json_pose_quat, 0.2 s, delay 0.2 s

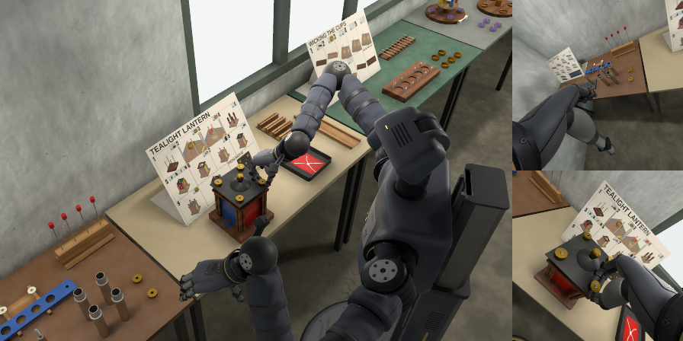R 460 -170 187, 0 1 -100, 96 -30 0, 17, tips 15 31 124, 24 63 125, 6 63 125, -10 42 56, -22 42 51. L 442 344 348, 0 0 -100, -100 0 0, 96, tips 15 12 123, 21 -106 124, 4 -106 125, -13 -107 122, -28 -104 102. Base. Camera 205 870 1287, 18 -69 -70, -97 -26 0
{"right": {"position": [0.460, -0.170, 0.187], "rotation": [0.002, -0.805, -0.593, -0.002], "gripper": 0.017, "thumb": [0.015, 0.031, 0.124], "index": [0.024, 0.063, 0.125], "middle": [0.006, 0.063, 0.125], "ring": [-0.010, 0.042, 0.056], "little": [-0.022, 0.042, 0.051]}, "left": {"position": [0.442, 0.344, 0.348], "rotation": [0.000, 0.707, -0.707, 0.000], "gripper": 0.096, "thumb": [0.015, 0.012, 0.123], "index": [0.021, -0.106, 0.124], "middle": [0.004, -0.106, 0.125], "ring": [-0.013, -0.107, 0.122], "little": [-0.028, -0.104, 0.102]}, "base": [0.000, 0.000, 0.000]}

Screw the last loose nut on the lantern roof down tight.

{"right": {"position": [0.461, -0.170, 0.187], "rotation": [0.001, -0.989, -0.148, 0.003], "gripper": 0.002, "thumb": [0.016, 0.044, 0.121], "index": [0.023, 0.057, 0.123], "middle": [0.006, 0.056, 0.123], "little": [-0.021, 0.041, 0.052]}, "left": {"position": [0.442, 0.343, 0.348]}}
